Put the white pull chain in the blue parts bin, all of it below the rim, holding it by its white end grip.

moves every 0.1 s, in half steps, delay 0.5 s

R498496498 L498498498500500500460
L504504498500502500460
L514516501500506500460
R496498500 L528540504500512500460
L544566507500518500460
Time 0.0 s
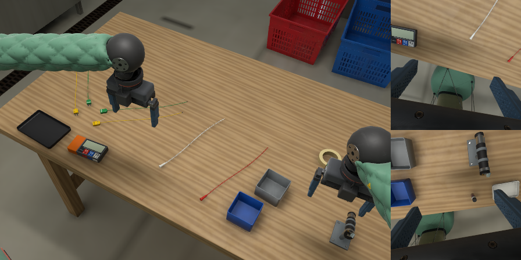C551 R589697354500600500590500457110e613663232 L465689414500600500591500458110e340653422

L546586507500520498469e553542525
L542598506500522498500e545548525
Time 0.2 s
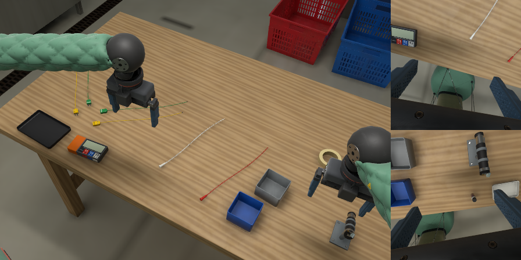C551 R589697354500600500590500457110e613663231 L466690414500600500590500456089e341653423

L530602504500524498500e535556524
L520604501500524498500e531558522
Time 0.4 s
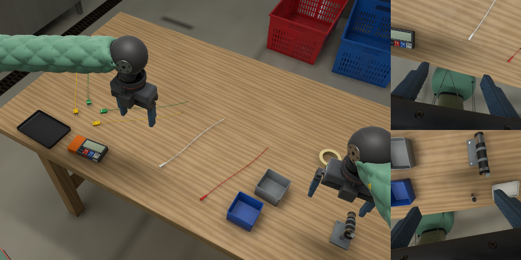C551 R589697354500600500590500457110e613663232 L470695414500600500588500452053e344655424

L514606501502524500500e525558519
L508602500502522500500e521560517
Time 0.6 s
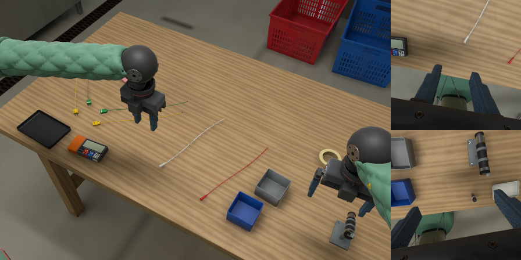C551 R589697354500600500590500457110e613663232 L474703415500600500585500447033e349659427

L504582500500518498500e513550513
L500554500500512498500
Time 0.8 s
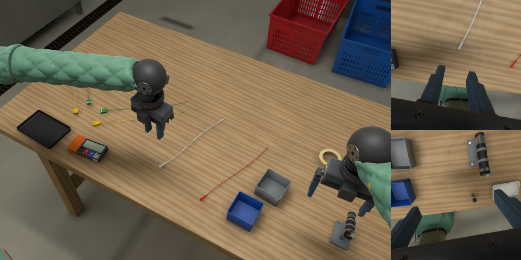C551 R589697354500600500590500457110e613663232 L478714416500600500579500439033e352665429

L498528498
L498508498500502500500
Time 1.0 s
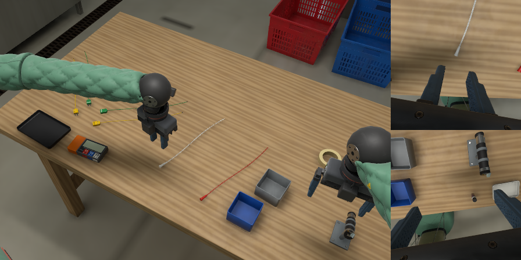C551 R589697354500600500590500457110e613663231 L480726416500600500574500432033e355670431

hold
hold
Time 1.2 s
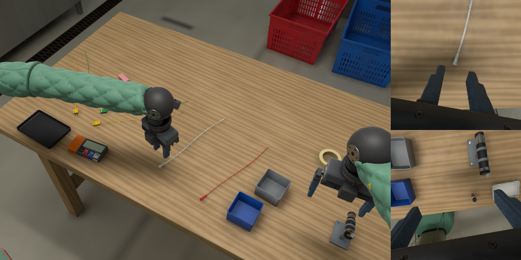C551 R589697354500600500590500457110e613663231 L481738416500600500568500426033e355676432

hold
hold
